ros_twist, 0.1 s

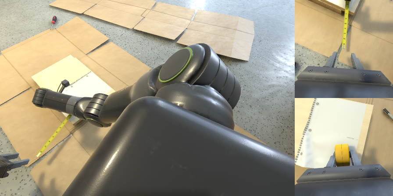R 620 -256 89, 3 -43 -90, -100 -8 0, 39. L 595 55 148, 4 -42 -91, -100 -9 0, 46. Camera 88 -62 799, 26 -49 -83, -88 -48 0

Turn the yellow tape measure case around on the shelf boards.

right_twist: {linear: {x: -0.004, y: 0.004, z: -0.003}, angular: {x: 0.00, y: 0.00, z: 0.00}}
right_gripper: {position: 0.056}
left_twist: {linear: {x: 0.000, y: 0.000, z: 0.000}, angular: {x: 0.00, y: 0.00, z: 0.00}}
left_gripper: {position: 0.046}
